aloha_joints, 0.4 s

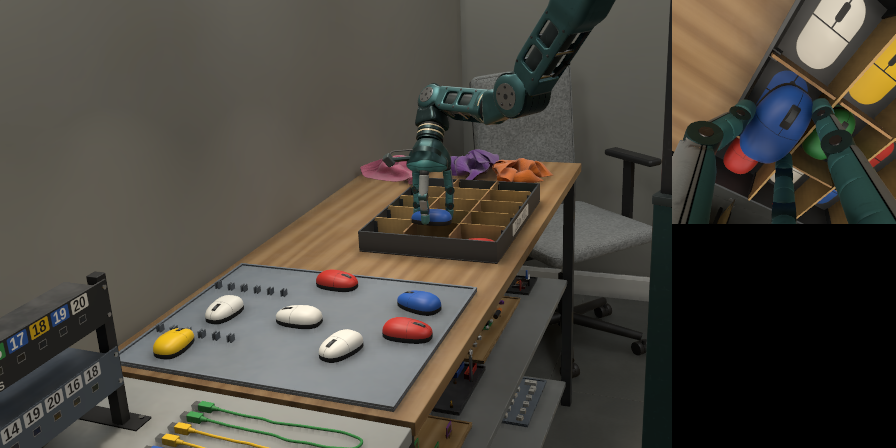R joints 12 30 57 37 -111 61, 499 -17 94, -2 6 -100, 39 -92 -6, 63, tips 0 -39 161, 33 19 164, -37 21 164. Torso joints 811. Base. Camera -640 1422 701, 67 -67 -32, -72 -69 -7
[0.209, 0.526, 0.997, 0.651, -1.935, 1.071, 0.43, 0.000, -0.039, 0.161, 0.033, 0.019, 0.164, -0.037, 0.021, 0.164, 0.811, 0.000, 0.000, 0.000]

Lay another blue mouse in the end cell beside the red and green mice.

[0.221, 0.523, 0.987, 0.667, -1.919, 1.075, 0.33, 0.000, -0.028, 0.159, 0.029, 0.017, 0.164, -0.031, 0.019, 0.164, 0.811, 0.000, 0.000, 0.000]
